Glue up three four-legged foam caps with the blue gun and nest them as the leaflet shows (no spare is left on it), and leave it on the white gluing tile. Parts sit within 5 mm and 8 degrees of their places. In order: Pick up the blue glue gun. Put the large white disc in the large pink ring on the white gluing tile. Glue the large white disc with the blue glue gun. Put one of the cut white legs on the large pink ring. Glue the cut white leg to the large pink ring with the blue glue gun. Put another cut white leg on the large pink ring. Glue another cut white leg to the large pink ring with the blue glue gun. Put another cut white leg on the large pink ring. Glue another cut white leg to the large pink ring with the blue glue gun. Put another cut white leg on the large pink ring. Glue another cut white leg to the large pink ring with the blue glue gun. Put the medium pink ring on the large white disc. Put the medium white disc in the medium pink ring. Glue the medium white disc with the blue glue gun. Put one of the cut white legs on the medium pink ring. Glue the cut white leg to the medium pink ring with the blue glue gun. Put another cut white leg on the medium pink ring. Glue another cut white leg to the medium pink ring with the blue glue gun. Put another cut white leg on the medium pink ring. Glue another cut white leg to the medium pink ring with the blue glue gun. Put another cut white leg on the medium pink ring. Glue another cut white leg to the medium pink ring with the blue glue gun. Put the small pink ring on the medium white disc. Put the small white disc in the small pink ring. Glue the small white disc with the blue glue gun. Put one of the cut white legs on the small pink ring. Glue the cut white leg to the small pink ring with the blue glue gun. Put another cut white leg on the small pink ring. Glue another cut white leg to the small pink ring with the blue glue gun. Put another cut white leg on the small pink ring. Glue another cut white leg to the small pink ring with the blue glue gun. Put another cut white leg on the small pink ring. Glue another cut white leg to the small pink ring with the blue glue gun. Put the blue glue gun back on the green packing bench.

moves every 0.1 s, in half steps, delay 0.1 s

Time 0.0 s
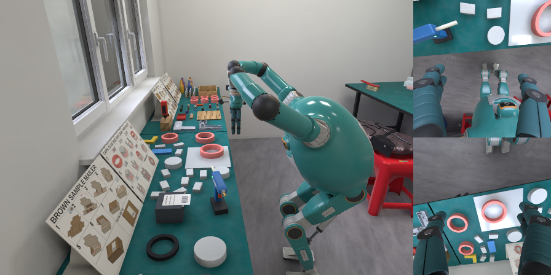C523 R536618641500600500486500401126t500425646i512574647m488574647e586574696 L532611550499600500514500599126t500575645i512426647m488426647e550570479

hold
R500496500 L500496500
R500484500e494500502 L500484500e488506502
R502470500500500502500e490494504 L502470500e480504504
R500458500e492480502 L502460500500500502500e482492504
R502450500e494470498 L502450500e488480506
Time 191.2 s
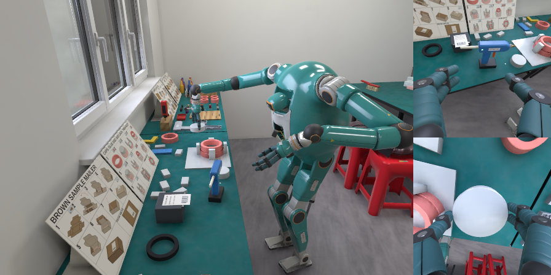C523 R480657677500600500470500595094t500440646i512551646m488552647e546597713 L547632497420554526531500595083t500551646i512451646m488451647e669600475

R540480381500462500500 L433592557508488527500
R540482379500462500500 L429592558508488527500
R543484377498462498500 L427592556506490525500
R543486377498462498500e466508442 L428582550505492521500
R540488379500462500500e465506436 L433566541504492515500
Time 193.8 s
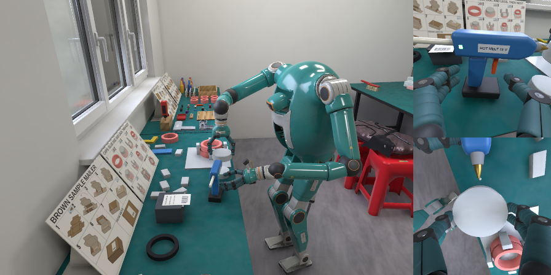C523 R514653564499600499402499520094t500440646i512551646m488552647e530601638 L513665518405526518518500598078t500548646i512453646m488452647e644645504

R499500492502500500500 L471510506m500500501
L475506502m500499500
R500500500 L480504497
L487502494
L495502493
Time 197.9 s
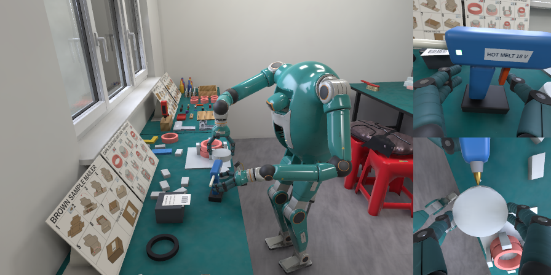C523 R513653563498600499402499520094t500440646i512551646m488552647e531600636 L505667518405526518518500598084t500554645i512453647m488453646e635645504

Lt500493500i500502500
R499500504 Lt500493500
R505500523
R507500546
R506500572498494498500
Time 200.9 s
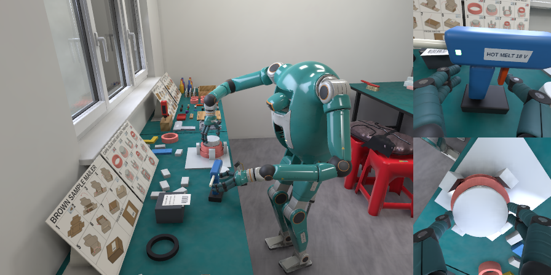C523 R502663631500600499430499429094t500441646i512551646m488552646e536599698 L505667518405526518518500598077t500547645i512453647m488453647e635646504

R500516498
R500512498t500509501i500494500m500494500 Lt500498500
R500506498t500503500i500498500m500498500
Rt500499500i500501500m500501500
Rt500498500i500502500m500502500
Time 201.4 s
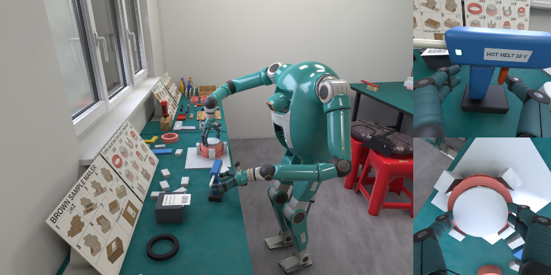C523 R502666631501600499431499428095t500441646i512552646m488553646e536601697 L505667518405526518518500598077t500548646i512453647m488453647e636646504

Rt500497500i500503500m500503500
Rt500496500i500504500m500504500
Rt500495500i500509500m500508500 Lt500497499
Rt500499500
hold
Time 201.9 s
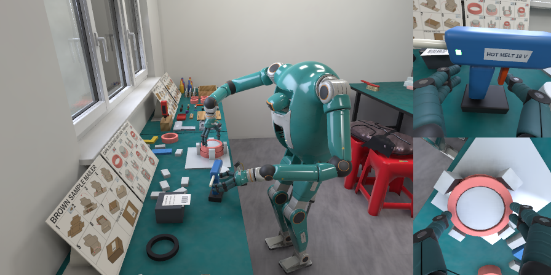C523 R502666631500600499431499428105t500435645i512557646m488558647e536601697 L505667518405526518518500598077t500548646i512453647m488453647e636646504

Rt500502500
hold
Rt500501500
R500498500500502500500t500506500i500495500m500495500
R502488500500504500500t500513500i500488500m500488500
R502476498500510502500i500487500m500488500
R503478496499520504500t500508500i500488500m500488500
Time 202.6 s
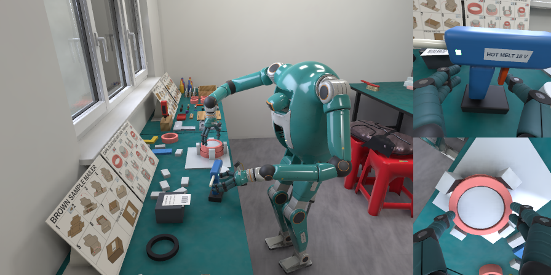C523 R502665631500600499429499430093t500445645i512555646m488555647e536600698 L505667518405526518518500598077t500547645i512453647m488453647e635646504

R505488495499530504500t500504500i500495500m500495500
R507496495499540504500t500504500i500495500m500495500 Lt500498501
R509500493499548504500t500506500i500496500m500495500
R509500493501556504500t500497500i500497500m500497500e501506496
R509500491501564506500t500501500i500494500m500494500
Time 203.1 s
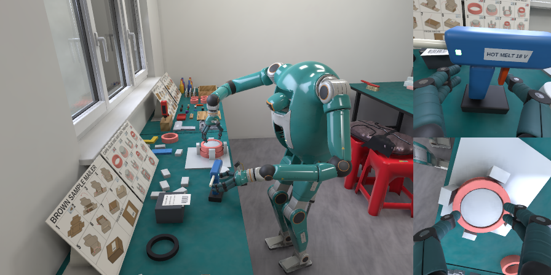C523 R504662629496600499409496459075t500453645i512545646m488545646e537601698 L505667518405526518518500598078t500548646i512453647m488453647e635646504

R509498491501570508500t500503500i500498500m500499500 Lt500497500
R513500492499576508500i500499500m500499500
R512498490499574508500t500502500i500499500m500499500
R512500490501570508500t500505500i500496500m500496500
R509502491501564508500t500501500i500501500m500501500
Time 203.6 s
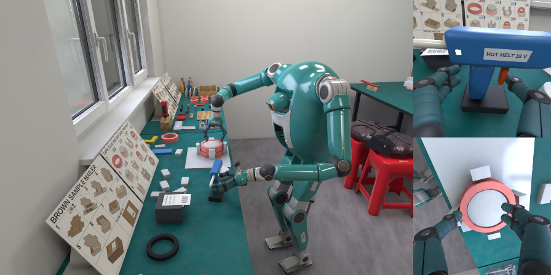C523 R507662627489599505403488523070t500455646i512542646m488542646e537605695 L505667518405526518518500598077t500548646i512453647m488453647e636646504

R507502493499556506500
R507504493499546504500m500502500 Lt500497499
R505504495501538504500m500501500
R503508496501530504500
R502510498500522502500
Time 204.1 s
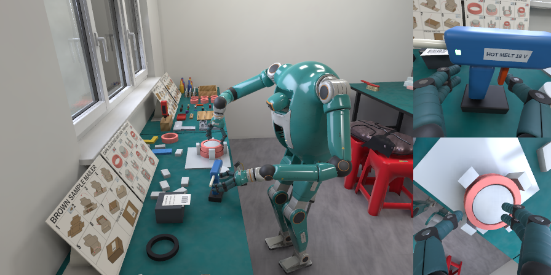C523 R508663626488599511422484560069t500456646i512543646m488543646e538611691 L505667518405526518518500598077t500547645i512453647m488453647e635646504

R502518498500512500500e503506496
R500524498500506500500e502504498
R500526498
R502526500
R500516500 Lt500497501
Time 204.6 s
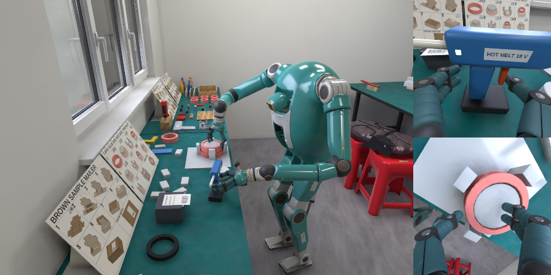C523 R509668625488599512429483569070t500456646i512543646m488543646e538613689 L505667518405526518518500598077t500547645i512453647m488453647e635646504

R500506500
hold
hold
R496500501
R493500503 Lt500498500
R491500503
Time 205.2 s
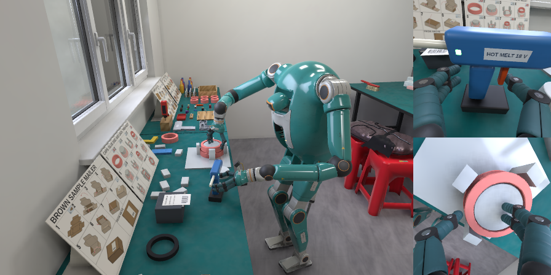C523 R509670625488599512429483569070t500456646i512543646m488543646e539614689 L505667518405526518518500598077t500547646i512453647m488453647e636645504

R493500503
R495500503
hold
hold
Lt500498499
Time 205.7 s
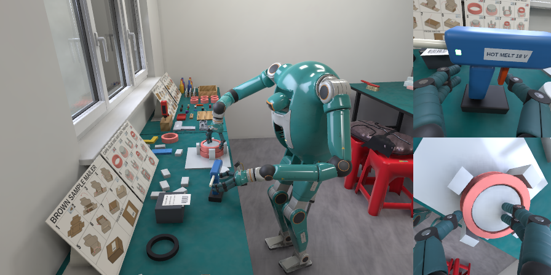C523 R507670626488599512429483569070t500456646i512543646m488543646e539613690 L505667518405526518518500598077t500548646i512453647m488453647e635645504

R498500500
hold
hold
R500500502 Lt500497500
hold
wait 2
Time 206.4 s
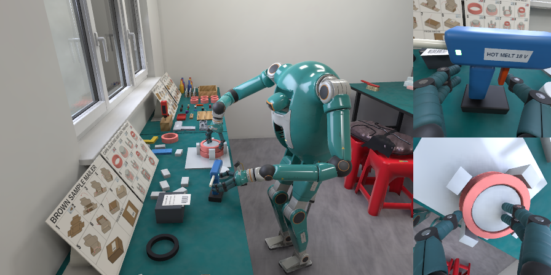C523 R507670626488599512429483569070t500456646i512543646m488543646e539613690 L505667518405526518518500598078t500548645i512453647m488453647e635646504

R502482498 L512498502t500500501i500497500m500497500
R505464497t500504500i500496500m500496500 L528494504t500501501
R501446496500496500500t500505500i500495500m500495500 L547488499
R497440495500492500500t500505500i500495500m500495500e479458503 L560482493t500502500
R490452497500478498500t500505500i500495500m500495500e476446509 L570466480498502498500t500502500
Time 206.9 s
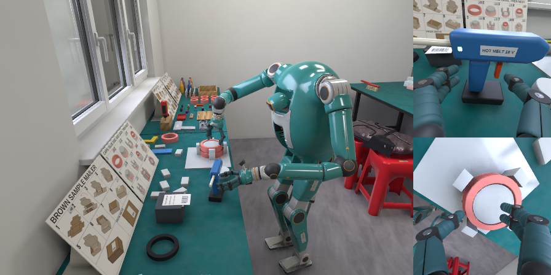C523 R507663626488599512429483568065t500459646i512540646m488540646e538611690 L510666518405526518518500598081t500549646i512451647m488451647e641646504

R486474500501462496500t500505500i500495500m500495500e484458510 L575450469497504493500
R482488501501448494500t500501500i500499500m500499500 L575436459496506485500
R478490501499438496500t500504500i500497500m500497500 L572424450495508479500
R476492500499430496500t500502500 L569416446493510477500
R474494500500424498500t500504500m500497500 L567416445494510475500
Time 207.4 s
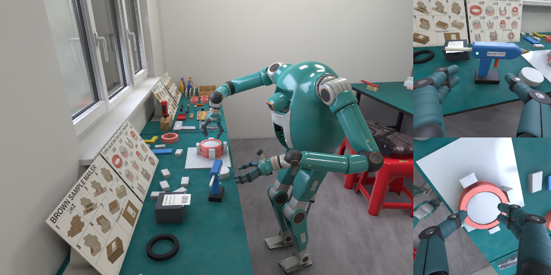C523 R503655626487599507408486536055t500464646i512535646m488535647e534601693 L530652509409536520522501598083t500550646i512451647m488451647e659634492

R472494500500418500500t500501500m500499500 L565414445494510475500
R472494500500416500500 L563414445494512475500
R472496500500416502500 L554422449495510479500
R470496500499416504500 L545432458497508481500
R471498502499416506500 L535448467498506488500
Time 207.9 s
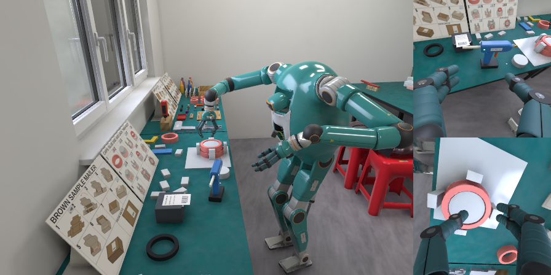C523 R496654625487599496408487464050t500466646i512534646m488533647e534596696 L548630495421556525531501595083t500550646i512451647m488450647e669600474

R471498502499418508500 L524462477499504494500
R474500500499422508500 L512480488
R474500500501430510500
R478500499501438510500
R482498499501446508500
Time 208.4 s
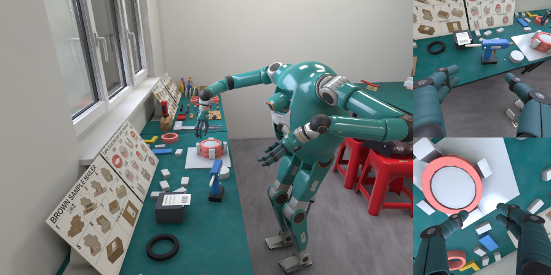C523 R488654625488598486455482412050t500466646i512534646m488533647e534593697 L554622490426561527534500594083t500550646i512451647m488450647e672593474

R484498500499456508500
R486500500499466506500
R486502500499476504500
R488500500499484504500
R492500501
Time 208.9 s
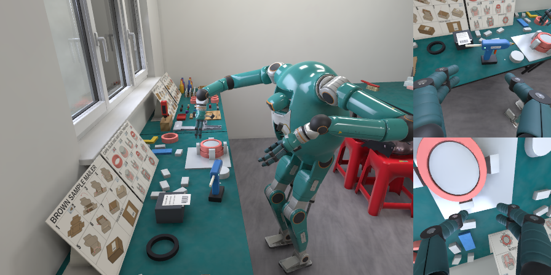C523 R484654625488597481493480402050t500466646i512534646m488533647e534593697 L554622490425561527534500594083t500550646i512451647m488450647e672593474

hold
hold
hold
R500500498500498500500 B501502504
B504508515
R500500498 B507516529
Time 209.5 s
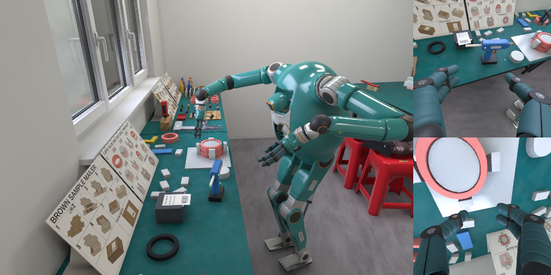C523 R483654624488597480496480402050t500466646i512534646m488533647e533593697 L554622490425561526533500594083t500550646i512451647m488450647e672593473

B511524542
B513530551
B513531555
B513530553
B511526546
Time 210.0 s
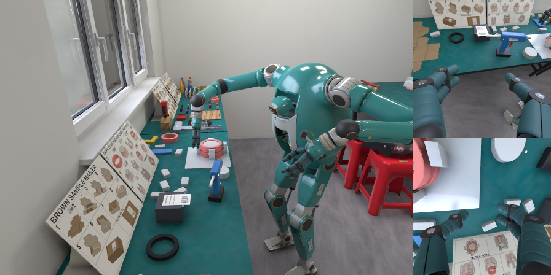C523 R480654587491597479512480403050t500466646i512534646m488533647e518593667 L571622466422561514518500598083t500550646i512451647m488450647e691593469

B508519534
B505511520
L500498504
hold
hold
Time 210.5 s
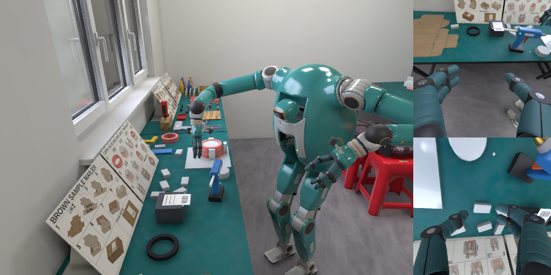C523 R482654562494597478522480405050t500466646i512534646m488533647e511593645 L586622451421561506507500600083t500550646i512451647m488450647e704593467

hold
hold
hold
hold
hold
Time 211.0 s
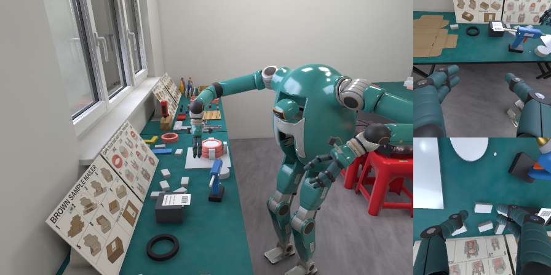C523 R481654563494597478522480405050t500466646i512534646m488533647e511593646 L585622451421561506508500600083t500550646i512451647m488450647e703593467

R496502498499492502500
R490506498498482504500
R486508496498472505500
R485510495499464508500
R485512495497454512500
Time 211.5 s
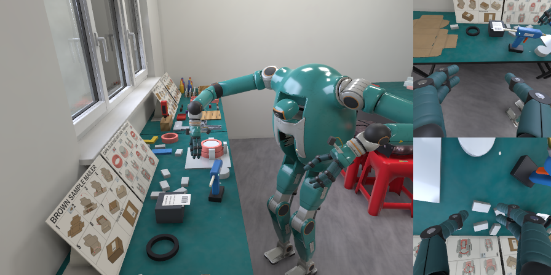C523 R480655562494597476534479408050t500466646i512534646m488533647e511593646 L585622451421561506508500600083t500550646i512451647m488450647e704593467

R480514496496446514500
R476516494495438515500
R473520492494430519500
R472524494493428521500
R474526495493432521500
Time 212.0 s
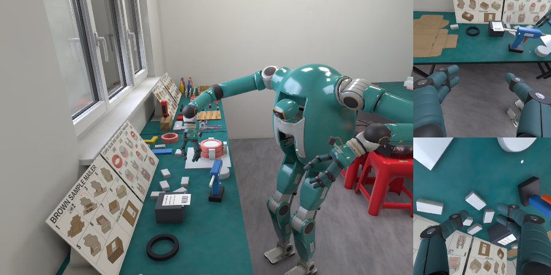C523 R473660560497595468582484445050t500466646i512534646m488533647e511595644 L585622451421561506508500600083t500550646i512451647m488450647e704593467

R476526494493440521500
R479526493494448519500
R483524495495458515500
R486526498496466514500
R488530497498478510500
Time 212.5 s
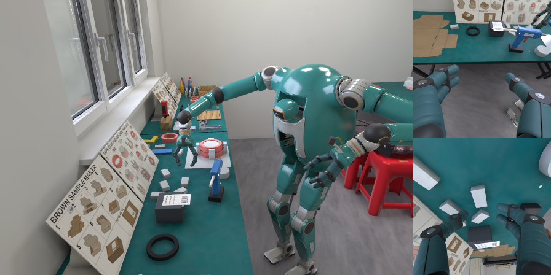C523 R468666559499592462599497491050t500466646i512534646m488533647e512600641 L585622451421561506508500600083t500550646i512451647m488450647e704593467

R492534499499488506500
R496522498499496502500
R498508499
hold
hold
R500522500
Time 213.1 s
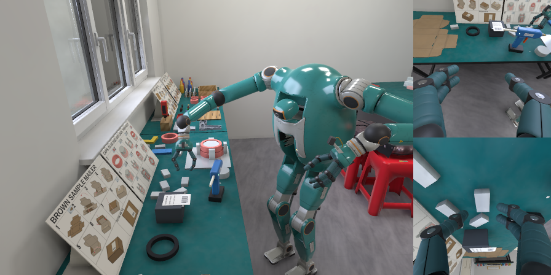C523 R466672558500592461600500499050t500466646i512534646m488533647e513603638 L585622451421561506508500600083t500550646i512451647m488450647e704593467

R498542499
R499552497
R498546495
R500544496
R500536496e504510482
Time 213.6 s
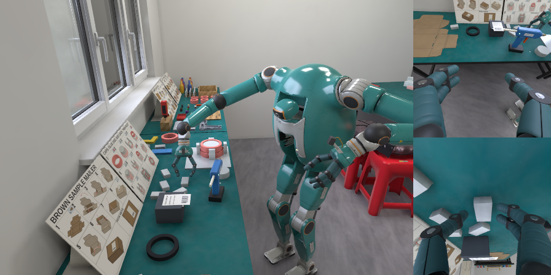C523 R466681558500592461600500499050t500466646i512534646m488533647e514608634 L585622451421561506508500600083t500550646i512451647m488450647e704593467

R500522496
hold
hold
Rt500504500i500496501m500496500
Rt500505500m500495500
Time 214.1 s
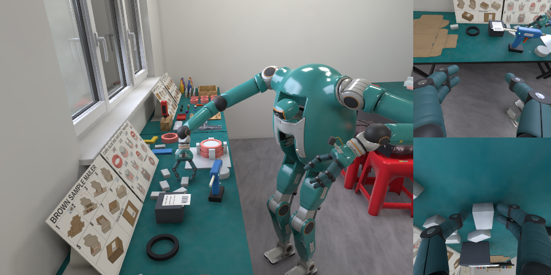C523 R466686557500592461600500499050t500466646i512534646m488533647e515609632 L585622452421561506508500600083t500550646i512451647m488450647e704593467

Rt500505500i500496501m500495500
R500506500t500505500i500496501m500495500
Rt500505500i500495500m500495500
Rt500505500m500495500
Rt500505500i500500501m500495500
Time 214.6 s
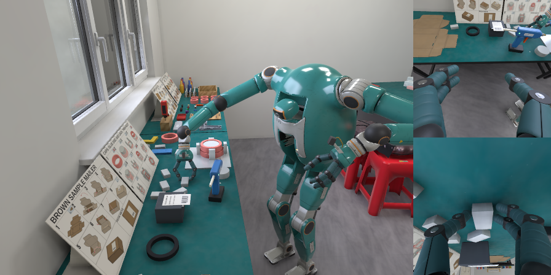C523 R467686557500592461600499499040t500473646i512533646m488527647e515609632 L585622452421561506508500600083t500550646i512451647m488450647e703593467

Rt500501500m500499500
Rt500504499i500497500m500497499
Rt500507497i500493499m500494498
Rt500509497i500491499m500492498
hold
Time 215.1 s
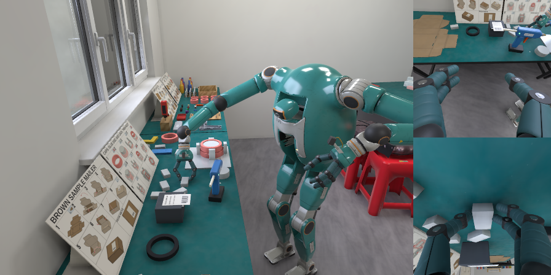C523 R466686557500592461600499499036t500476645i512533646m488525647e515609632 L585622452421561506508500600083t500550646i512451647m488450647e704593467

Rm500491498
Rt500507498m500490497
hold
R497502501
R496484500501502503500
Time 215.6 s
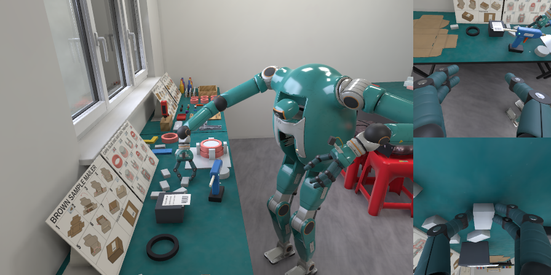C523 R467686557500592461600499499033t500478645i512531646m488526647e515609632 L585622452421561506508500600083t500550646i512451647m488450647e704593467

R498462499
R507434494501498503500t500505499i500499500m500492498
R517420490503496503500i500501500
R529410480505496502500
R538408473510494502500i500499500
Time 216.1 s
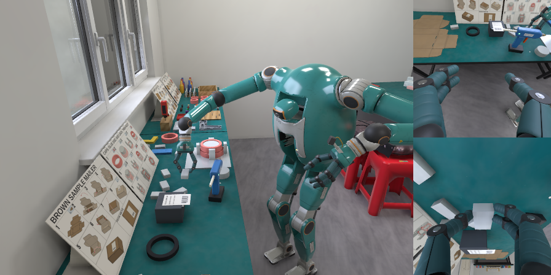C523 R468671555498593462600502499033t500477645i512528646m488525646e513603636 L585622452421561506508500600083t500550646i512451647m488450647e704593467

R545406467513492501500t500504499i500499500m500494499
R544412469513492501500t500505499i500498500m500493499
R541422472510494502500m500492498e487454481
R535436476508496501500t500507498i500497499m500491498e490460483
R528452482504496500500t500506498i500498499m500492498
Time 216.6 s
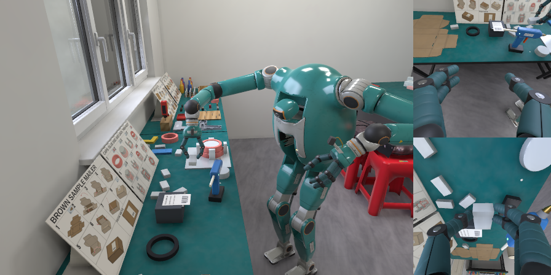C523 R479648548497596472600505506033t500477645i512528646m488525647e509591635 L585622451421561506508500600083t500550646i512451647m488450647e704593467

R519466487503496499500
R510482493i500499500
hold
hold
hold
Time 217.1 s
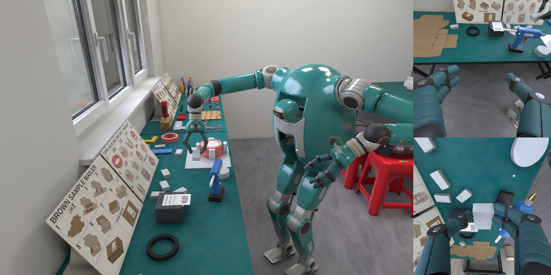C523 R483642546498596473600504507032t500477645i512528646m488525647e508586632 L585622451421561506508500600083t500550646i512451647m488450647e704593467

B500501496
B499503486
B497505472
B496508458
B496511445
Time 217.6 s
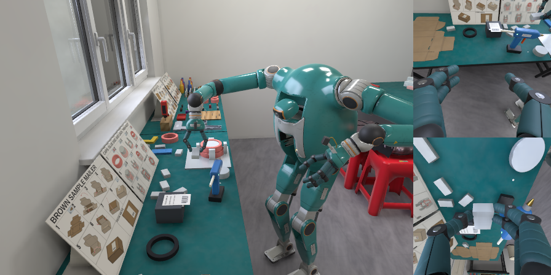C523 R482642553496596474600504502032t500477645i512528646m488525647e511586636 L579622453422561510513500599083t500550646i512451647m488450647e700593463

B496514436
B495515430
B495515427
R500500500 B495515426
B495515430
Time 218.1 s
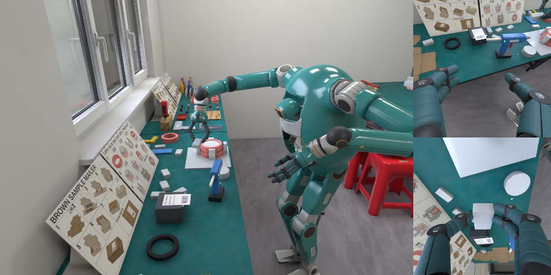C523 R485642583490596475597504477032t500477645i512528646m488525647e533586656 L554622463427561530538500593083t500550646i512451647m488450647e675593443

B495513437
B496511446
B497508458
B498506472
B499502488
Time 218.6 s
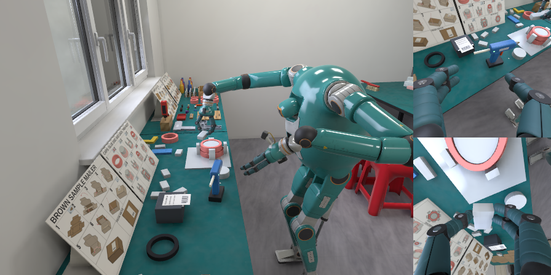C523 R493642607485596478591504458032t500477645i512528646m488525647e556586670 L536622475434561544556500583083t500550646i512451647m488450647e648593431

hold
hold
hold
hold
R512504483504496498500 L498520516500494504500
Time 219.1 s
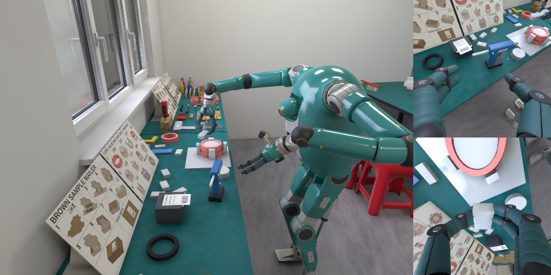C523 R494642608485596478590504457032t500477645i512528646m488525647e559586671 L535622476435561545556500583083t500550646i512451647m488450647e646593430

R524510465508492497500 L494542539503488510500
R533516448512488495500 L488558556505484513500
R536518440513486495500 L485564562506480517500e500604536
R541518431515484492500 L483570568508476521500
R544520425517482490500 L480572575509476523500e513670603
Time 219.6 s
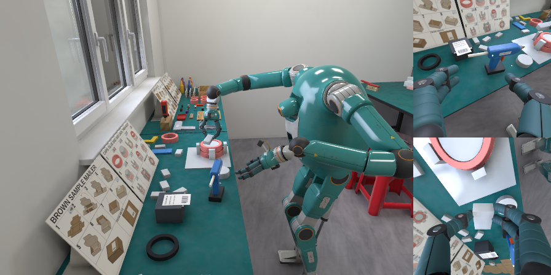C523 R501645597490598486594504466032t500477645i512528646m488525647e555587664 L532635488423552537545502589083t500550646i512451647m488450647e646605434

R544522419517482490500 L478576579509476523500e516658629
R541520415515484490500 L475578581509476523500
R537518416513484491500 L470578580508478521500
R530514420511486493500 L464574572508480519500
R521512429508490495500 L460564563506484515500
